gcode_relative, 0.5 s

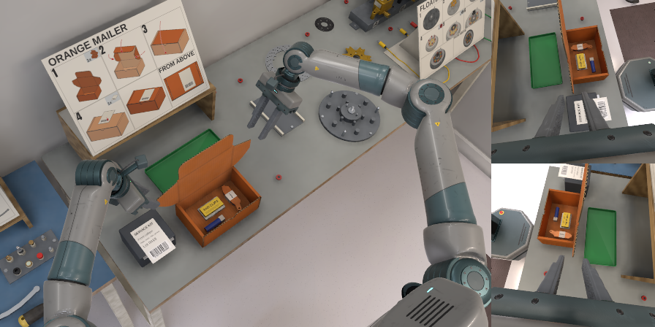R 719 -270 211, 0 43 -90, 100 0 0, 40. L 719 106 213, 0 -42 -91, -100 0 0, 38. Base. Camera 185 350 1360, 35 -39 -86, -63 -77 9

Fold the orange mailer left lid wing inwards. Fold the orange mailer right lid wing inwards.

T1 G91 G1 X29.0 Y1.2 Z-0.4
T2 G91 G1 X28.0 Y1.8 Z-0.1
M100 (base) -28.8 -0.1 -0.1
